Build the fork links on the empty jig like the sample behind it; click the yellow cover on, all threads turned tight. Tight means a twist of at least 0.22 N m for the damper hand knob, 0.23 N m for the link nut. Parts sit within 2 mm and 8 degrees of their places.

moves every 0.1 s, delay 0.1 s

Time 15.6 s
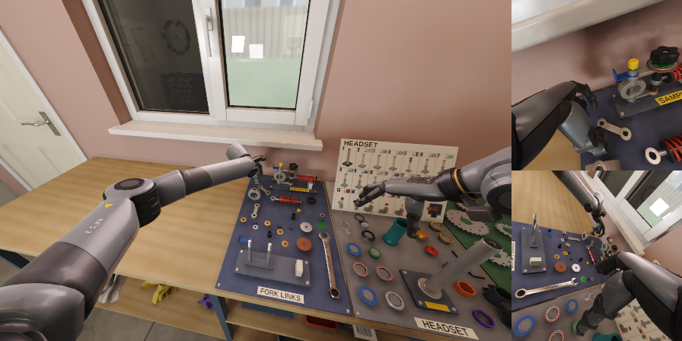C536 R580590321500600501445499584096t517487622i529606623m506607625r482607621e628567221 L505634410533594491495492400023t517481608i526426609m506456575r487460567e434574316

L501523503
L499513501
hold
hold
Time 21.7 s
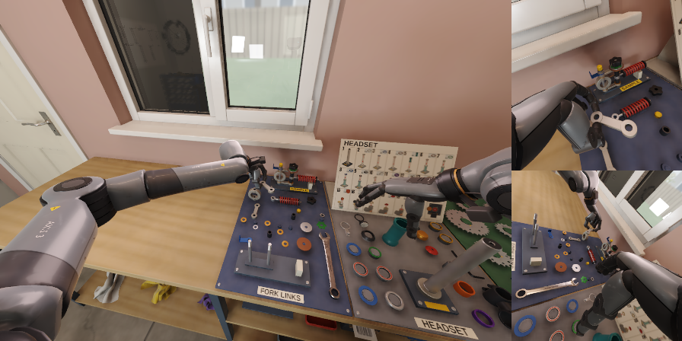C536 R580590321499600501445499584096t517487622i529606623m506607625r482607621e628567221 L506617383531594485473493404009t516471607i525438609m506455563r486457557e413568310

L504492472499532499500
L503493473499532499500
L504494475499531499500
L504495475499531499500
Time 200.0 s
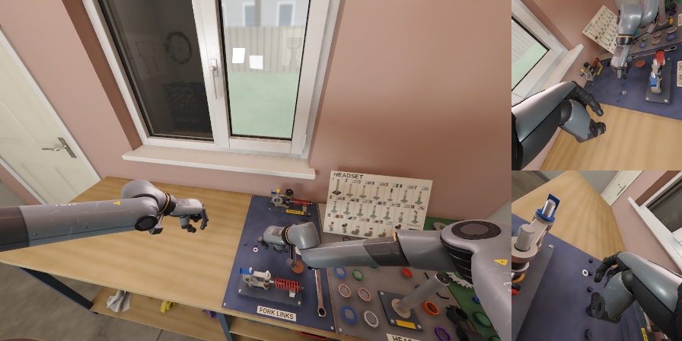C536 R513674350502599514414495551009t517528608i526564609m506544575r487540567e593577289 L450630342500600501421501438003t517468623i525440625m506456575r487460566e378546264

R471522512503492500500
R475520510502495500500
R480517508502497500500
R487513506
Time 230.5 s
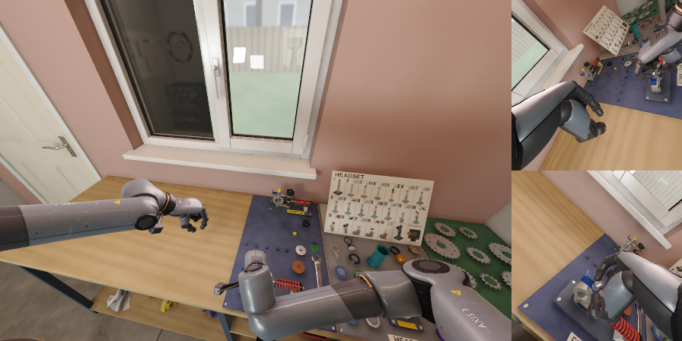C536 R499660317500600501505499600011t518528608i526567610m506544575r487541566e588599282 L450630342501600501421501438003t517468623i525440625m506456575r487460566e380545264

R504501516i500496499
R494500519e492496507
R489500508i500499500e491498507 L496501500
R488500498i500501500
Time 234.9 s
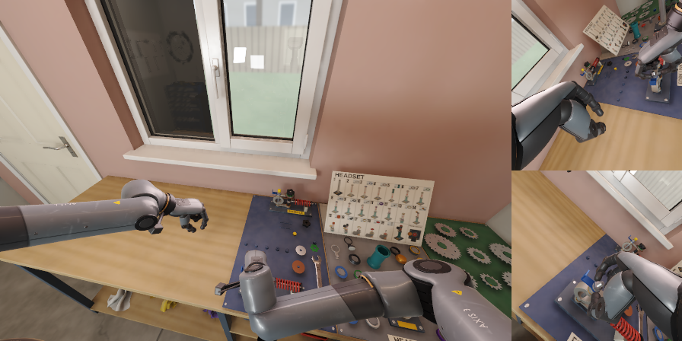C536 R498660317499600501503499600011t518528607i526568610m506544575r487541566e588599282 L450630342501600501421501438003t517468623i525440625m506456575r487460566e380546264

R514503522i500495498e500494504 L506498499
R501500515e494497506
R490500503i500500501e491502505
R483499496i500501500e489504504 L494501500
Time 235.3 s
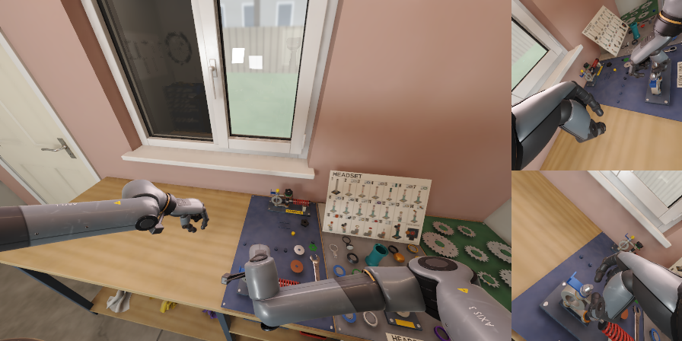C536 R500660323499600501505500600010t517528607i526564608m506544575r487541566e586597283 L449629342500600501421500438003t517468623i525440625m506456575r487460566e377546265

R481499496 L494500498
R481499497 L497499498
R481499497
R484499486500499501500t512499501
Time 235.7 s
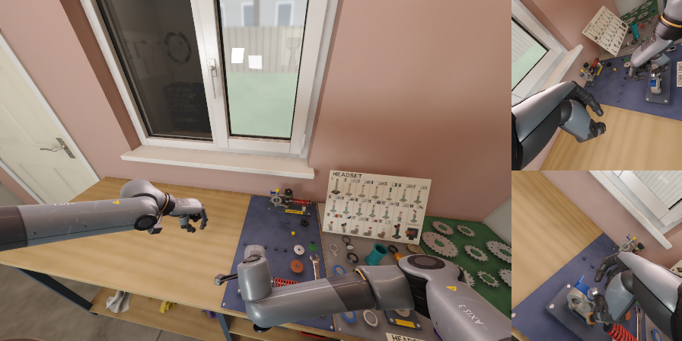C536 R495660322500600501505499600009t508529607i526565608m506544575r487541566e581598285 L448629342500600501421500438003t517468623i525440625m506456575r487460566e377545264

R487498475t515499501
R491498479t516496501 L494501499
R503501495t505499500
R510502506t498500500e506495500 L502500500
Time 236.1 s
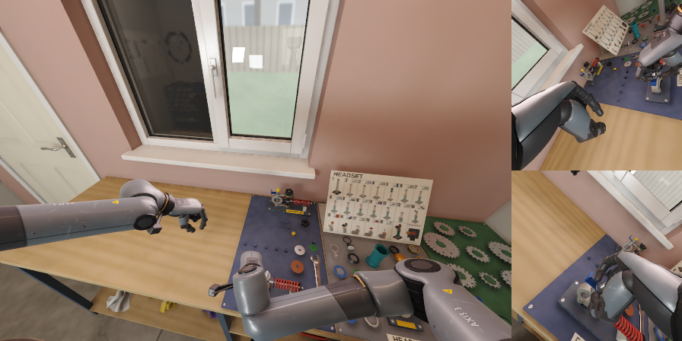C536 R494660316499600501504499600010t521528608i526565608m506544574r487541566e584600283 L449630342500600501421501438003t517468623i525440625m506456575r487460566e379545264

R511502511t495500500e505493502 L506500502
R508501509500501500500 L505500503
R502500503500501500500
R498499499
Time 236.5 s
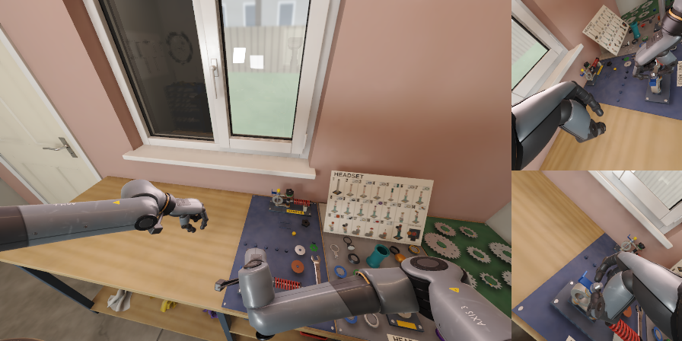C536 R497660319500600501505499600010t518528607i526565609m506544575r487541566e585598283 L449630342500600501421500438003t517468623i525440625m506456575r487460566e378546264

hold
L500500499
R500500501 L500500499
R499500501500491500500
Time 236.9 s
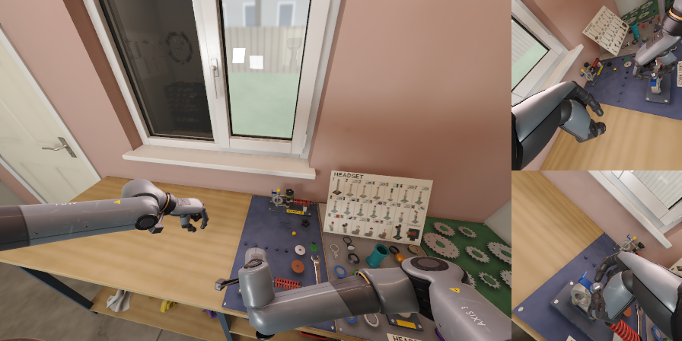C536 R498660319500600501505499600010t517528607i526565609m506544575r487541566e586598284 L450629342500600501421501438003t517468623i525440625m506456575r487460566e379546265

R499499500500475500500
R499499500500463500500e525472501
R500499500500459500500
R500499500500468501500
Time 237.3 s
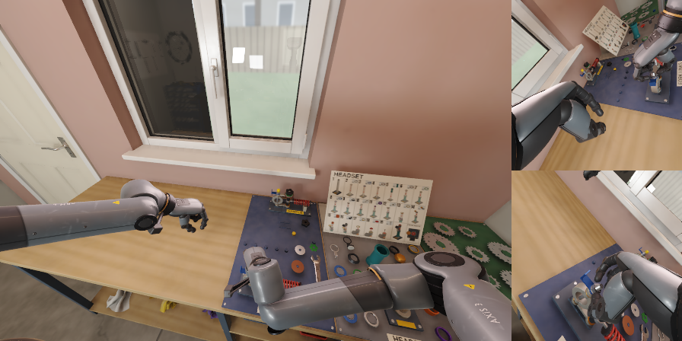C536 R497660320500600501474499597010t517528607i526565609m506544575r487541566e592592284 L450630342500600501421501438003t517468623i525440625m506456575r487460566e379545264

R500500500500484501500
R500500500
L499500500
hold
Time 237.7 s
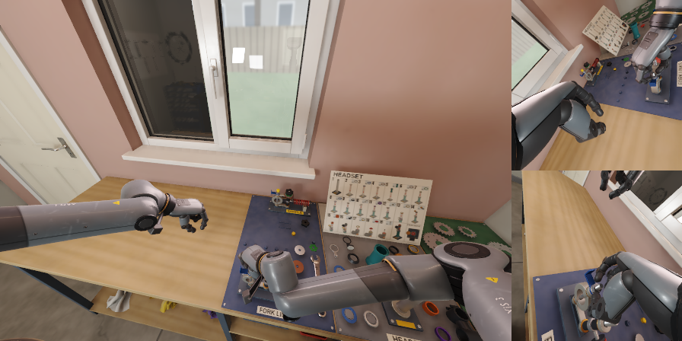C536 R497660319499600501447499585010t517528607i526565609m506544575r487541566e596586284 L449630342500600501421501438003t517468623i525440625m506456575r487460566e378545264

hold
R501500501
Rt500505500i500496500
R501500501
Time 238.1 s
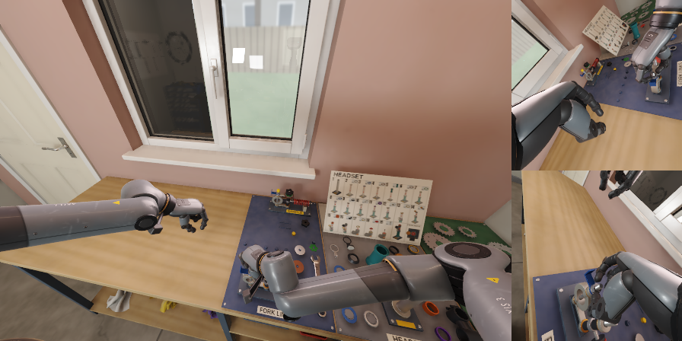C536 R497660320499600501447499585010t517528607i526565608m506544575r487541566e596586284 L449630342500600501421501438003t517468623i525440625m506456575r487460566e378545264

Ri500496500
R500500500i500496500
Rt500496500i500496500
Rt500500499i500497499
Rt501509495i499491494m500500497r500500498
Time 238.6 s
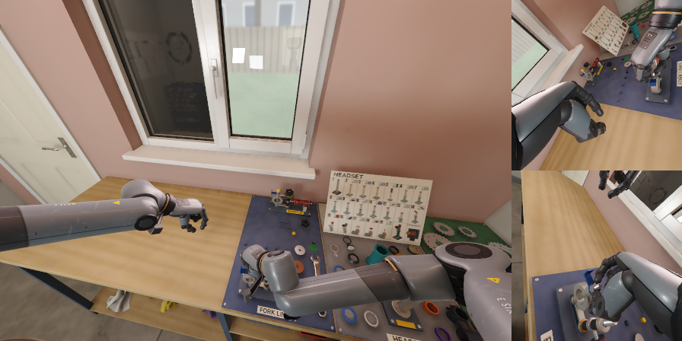C536 R497660320499600501448499585005t517530608i525560609m506544575r487541566e596586284 L449630342500600501421501438003t517468623i525440625m506456575r487460566e378546264

Rt503518492i499485490r500500497
Rt502514494i499487492m500500497
Ri499486492m500500497r500500497
Rt502514494m500500497r500500497
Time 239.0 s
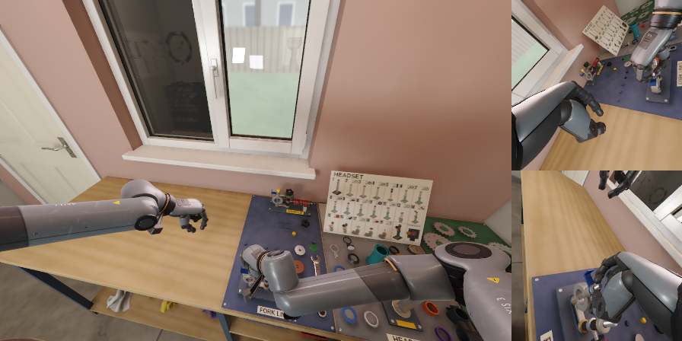C536 R497660320499600501448499585003t517532607i525560609m506544572r487541564e596586284 L449630342500600501421501438003t517468623i525440625m506456575r487460566e378545264

Rt503516492i499484490m500500497
Ri499483490m500500497r500500497
R500500499500504500500t503518492i499482489m500500497
R501500499500511500500t503518491m500500497r500501497e495506501
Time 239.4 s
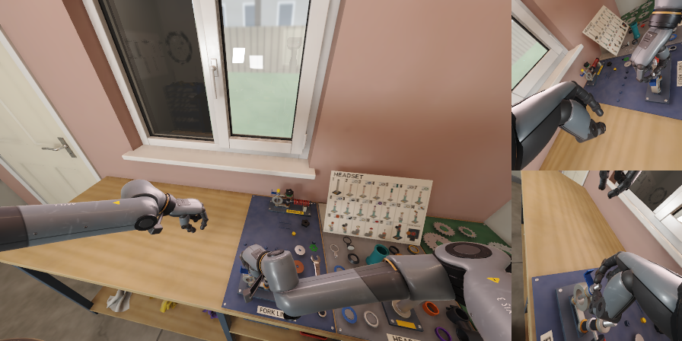C536 R497660320499600501447499585003t517532607i525560609m506544568r487541561e596586284 L449630342500600501421501438003t517468623i525440625m506456575r487460566e378545264

R501500499500515500500t504520490i499480487m500500497
R501501499500516500500r500501498
R501501500499517500500m500501498r500501498
R502501500499517500500i498480486
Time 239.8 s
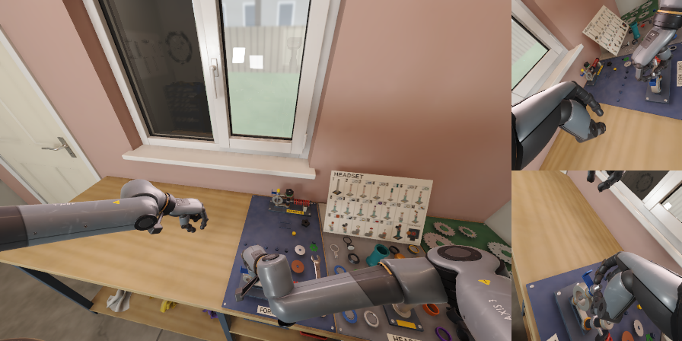C536 R497660320499600501464499593003t514532607i525560610m506544565r487542558e594590284 L450630342500600501421501438003t517468623i525440625m506456575r487460566e379545264

R502501500500517500500
R503501500500517500500e489510501
R503501500500515500500t510520489
R503501500500510499500
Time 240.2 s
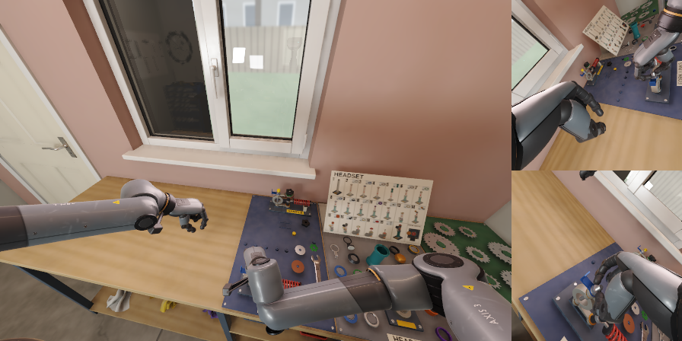C536 R497660319499600500488500599003t511533607i525559609m506545564r486542556e590595284 L450630342500600501421501438003t517468623i525440625m506456575r487460566e379545264

R504501500500507499500
R504501499500507500500
R504501499500507500500
R504501499500506500500t513520489
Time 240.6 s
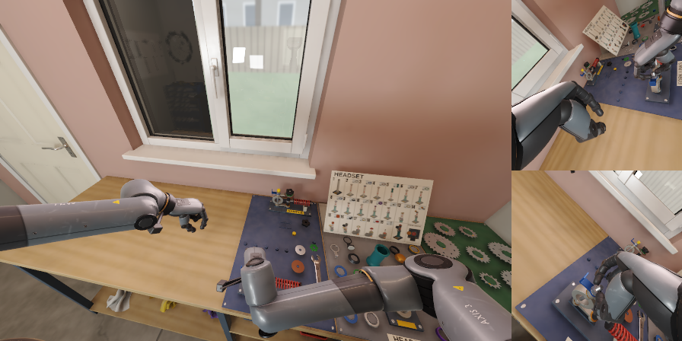C536 R497660319499600500501500600002t510533607i525559609m506545564r486542556e587598284 L450630342500600501421501438003t517468623i525440625m506456575r487460566e379545264

R504501499500505500500
hold
hold
R504501499500507499500
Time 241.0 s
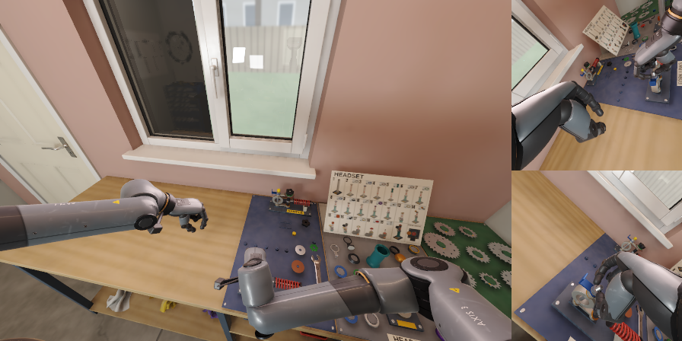C536 R497660319499600500505500600002t510533607i525559610m506545564r486542556e586598283 L450630342500600501421501438003t517468623i525440625m506456575r487460566e379545264

R504501499500512499500
R504501498500513500500t514520488i499480485
R504501498500513500500e491507499
R504501498500513500500e490506499
